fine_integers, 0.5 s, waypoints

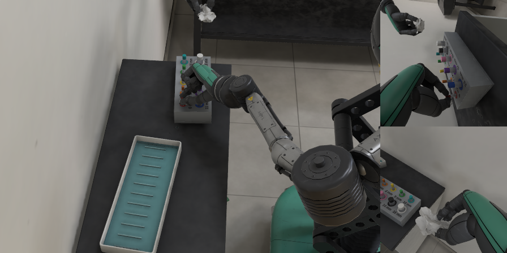R 507 -249 120, -10 35 -93, 96 28 1, 10, tips 12 28 126, 24 54 126, 7 51 127, -10 42 56, -21 41 51. L 514 29 68, 74 2 -68, -12 99 -11, 0, tips 16 -36 124, 16 -55 126, 6 -44 64, -10 -42 57, -22 -42 52. Base. Camera 385 897 960, 9 -65 -75, -99 -13 0
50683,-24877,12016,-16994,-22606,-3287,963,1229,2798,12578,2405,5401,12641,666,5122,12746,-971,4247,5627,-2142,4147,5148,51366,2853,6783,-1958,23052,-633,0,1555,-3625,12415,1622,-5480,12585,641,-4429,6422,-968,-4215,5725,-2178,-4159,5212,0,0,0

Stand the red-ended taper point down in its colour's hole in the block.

50684,-24878,12016,-16993,-22607,-3287,0,1541,4379,12219,2218,4651,12380,563,4278,12310,-997,4270,5642,-2102,4148,5173,51392,2853,6743,-1957,23051,-631,532,1545,-3195,12407,1533,-6125,12566,641,-4434,6630,-968,-4215,5925,-2178,-3959,5412,8,-3,-1
